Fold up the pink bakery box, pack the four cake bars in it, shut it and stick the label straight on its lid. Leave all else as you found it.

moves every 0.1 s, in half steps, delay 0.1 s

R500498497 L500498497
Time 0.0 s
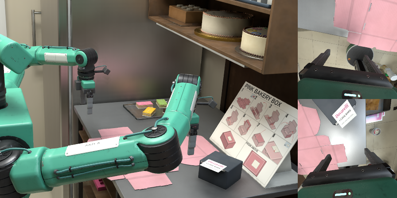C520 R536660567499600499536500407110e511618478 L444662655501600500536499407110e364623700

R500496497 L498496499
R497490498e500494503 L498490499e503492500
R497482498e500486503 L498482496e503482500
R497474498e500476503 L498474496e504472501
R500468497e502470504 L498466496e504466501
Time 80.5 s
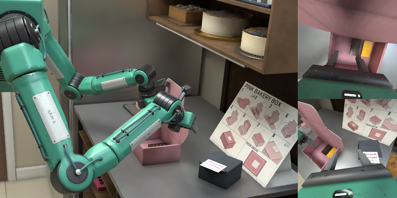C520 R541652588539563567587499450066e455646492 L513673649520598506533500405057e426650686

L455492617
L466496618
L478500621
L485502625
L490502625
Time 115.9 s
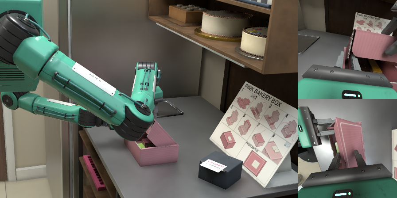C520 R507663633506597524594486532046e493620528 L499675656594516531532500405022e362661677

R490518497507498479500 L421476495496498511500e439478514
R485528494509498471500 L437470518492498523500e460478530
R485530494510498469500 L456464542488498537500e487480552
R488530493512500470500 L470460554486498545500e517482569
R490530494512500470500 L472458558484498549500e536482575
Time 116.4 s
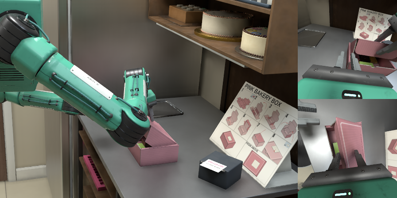C520 R505667632523593530589467532046e491624523 L481668658589532531533500406022e350655683

R490532494509500471500 L478466543487500539500
R490532494509500471500 L488482518494500519500
R490524494507500483518
R488512493501500503500 L498498499
R490500494494500515500 L500498500500500500500
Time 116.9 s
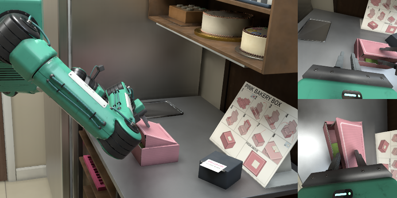C520 R502675631544581538578445528053e485631517 L477662667577557527533500406022e355653695

R492500498492500518500
R486502497493500521515
R479506493492500523500
R480508491492500523500
R482516492492500523500
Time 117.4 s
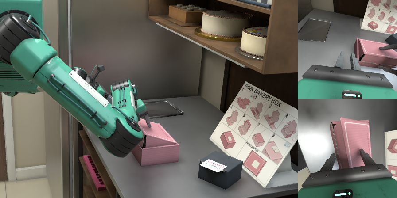C520 R499676630530590532586460531080e486629519 L477662667577557527533500406022e355652695

R488522493493500521500
R491522495496500516500
R493522496497500510500
R495520497498500508500
R497518496
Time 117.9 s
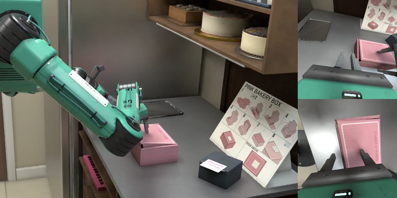C520 R496681629516595528591475533080e486630521 L477662667577557527533500406022e355652695

R497514496
R497510496
R499506497
hold
hold
R503456490500502500460
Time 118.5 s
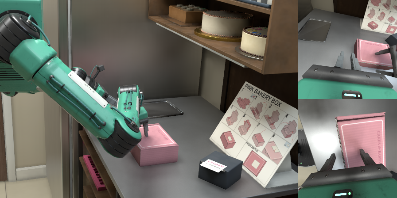C520 R496684629514595527592477533080e485631521 L477662667577557527533500406022e355652695

R513414477501500498460
R539418451509492484460
R563458425518486471472
R579480409522484464500
R581486408522484464500e473466372
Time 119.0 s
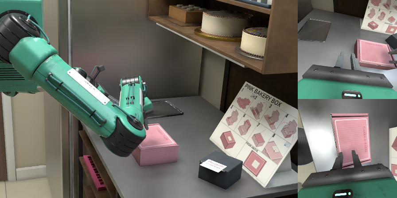C520 R504670620523591534587465535028e487624508 L477662667577557527533500406022e355652695

R582490411522484464500
R581492412521484466500
R579492411521484466500
R579490411522484464500
R581490412522484464500
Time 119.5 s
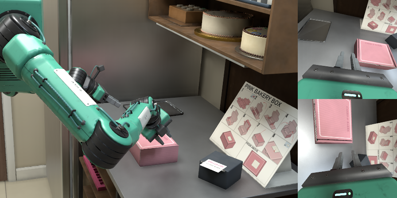C520 R526668596542572556565434536028e478615477 L477662667577557527533500406022e355652695

R580494414522484464500
R579506420522484464500
R581522424522484464500
R580536430522482464500
R575542439521484466500
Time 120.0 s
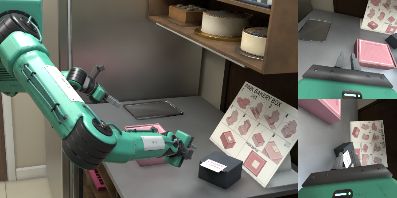C520 R548670574551543574535410528028e470608464 L477662667577557527533500406022e355652695

R567544446519486470500
R553538454516488475500
R531520474511492485500
R508504493
hold
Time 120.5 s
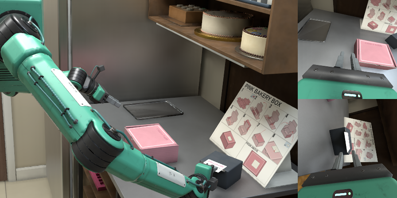C520 R565680560549518586509402515028e474615472 L477662667577557527533500406022e355652695

hold
hold
hold
hold
R498496503
hold
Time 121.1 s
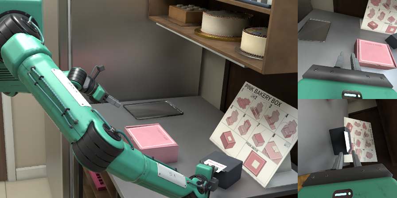C520 R565680560549518585509402515028e474615472 L477662667577557527533500406022e355652695

hold
hold
R507500516501500498494
R515502531
R519504540
R517502535
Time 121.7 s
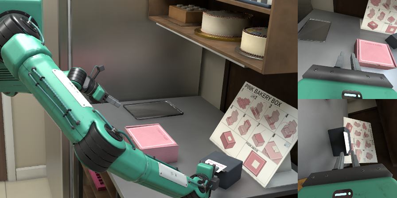C520 R566680564549517585508401515022e475616475 L477662666577557527533500406022e355652695

R509500521
hold
hold
R496498500500500500478
hold
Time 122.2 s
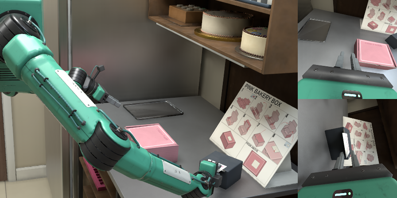C520 R569681568549517585509401515022e478618479 L477662667577557527533500406022e355652695

hold
hold
hold
hold
hold
Re494510503
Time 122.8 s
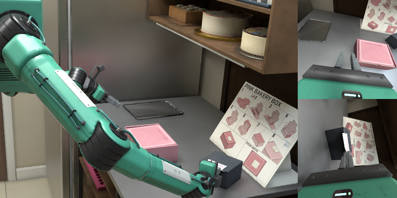C520 R569681568549517585509401515000e478618479 L477662667577557527533500406022e355652695

Re486520504
Re484524505
R499496502e485520503 L497498501500500500478
R499488502e491512500
R500480504e496500495
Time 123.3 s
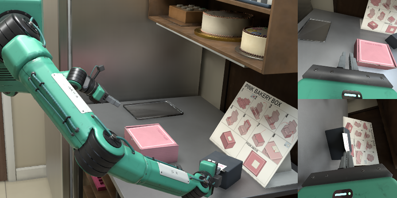C520 R569681568549517585509402515000e474622479 L477662667577557527533500406001e355652695

R502476505
R499468506500502500500 L506500497498500503500
R494444510 L523500488494500515500
R482436520500506500500 L538498478492500523500
R460458535500512500500 L546498475492500527500
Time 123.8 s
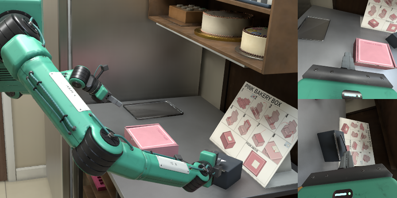C520 R569671570550517585509402515000e473620476 L481662665573563526533500406000e360655694

R440484546499518502500 L547498474492500527500
R430494552497520501500 L544498474490500526500
R429494554498518499500 L543498476489500528500
R430496552500518500500 L543498476491500529500
R432498551499520502500 L544498474492500527500
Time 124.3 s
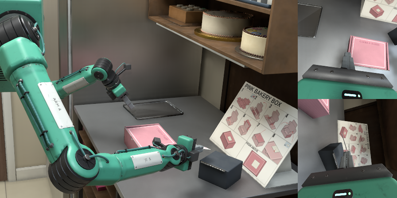C520 R551667584564519574513402515000e455636476 L495661657552583519533500406000e393661683

R432500551499520502500 L544498474490500526500
R431498553500520500500 L542500473490500526500
R432496551500520500500 L540502470491500525500
R430498552500520500500 L538504464493500521500
R431498551497520501500 L534506459496500516500
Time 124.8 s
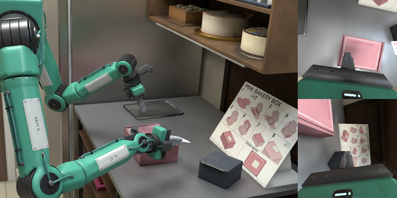C520 R535667596575521563516402513000e434654490 L505662650533594512533500406000e411660674

R431498553497520501500 L532510456497500510500e548486472
R433498554500520500500 L529510457497500505500
R435504555500518500500 L526512457497500505500
R441512561499512502500 L524512456497500505500
R450518564499506502500 L521512459497500505500
